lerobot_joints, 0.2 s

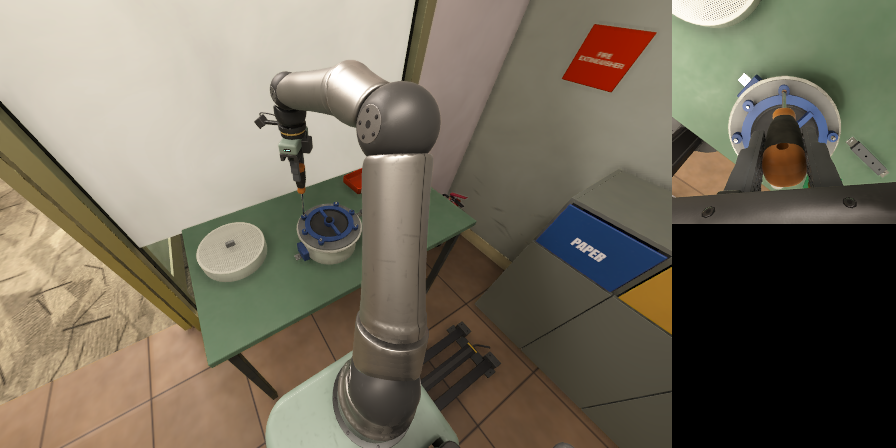R joints 37 29 38 83 -18 75 -46, 577 -100 298, 0 0 -100, 75 -66 0, 31. Torso joints 512. Base. Camera 1 110 723, 59 -34 -73, -50 -86 0
{"j1.pos": 36.8, "j2.pos": 28.5, "j3.pos": 38.4, "j4.pos": 83.0, "j5.pos": -18.2, "j6.pos": 74.7, "j7.pos": -45.8, "grip.pos": 28, "t1.pos": 511.7, "forward.pos": 0.0, "left.pos": 0.0, "turn_left.pos": 0.0}

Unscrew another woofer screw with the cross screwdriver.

{"j1.pos": 40.5, "j2.pos": 30.3, "j3.pos": 44.3, "j4.pos": 83.1, "j5.pos": -21.4, "j6.pos": 75.0, "j7.pos": -74.1, "grip.pos": 19, "t1.pos": 511.5, "forward.pos": 0.0, "left.pos": 0.0, "turn_left.pos": 0.0}
